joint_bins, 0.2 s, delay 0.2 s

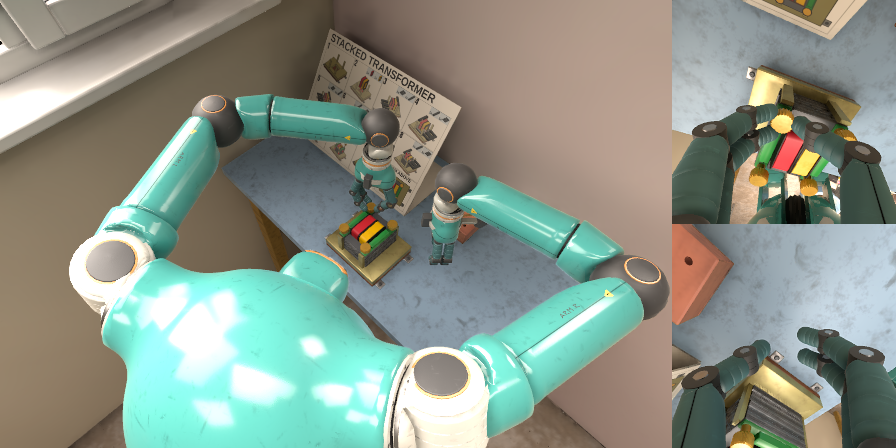R joints 75 60 -70 114 -97 85 50, 402 -177 76, -1 0 -100, -94 -34 1, 25, tips 0 -22 145, 12 21 147, -12 20 146. L joints 95 28 -79 83 -86 86 -25, 445 -9 108, -6 3 -100, -15 -99 -2, 11, tips 0 15 144, 12 -14 146, -12 -12 146. Torso joints 485. Base. Camera -96 -183 916, 48 24 -84, 37 -93 -6

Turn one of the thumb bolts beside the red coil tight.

128 128 128 128 128 128 128 51 128 128 128 128 128 128 128 128 128 128 128 129 127 129 129 109 0 128 128 128 128 128 128 128 128 128 128 128 128 128
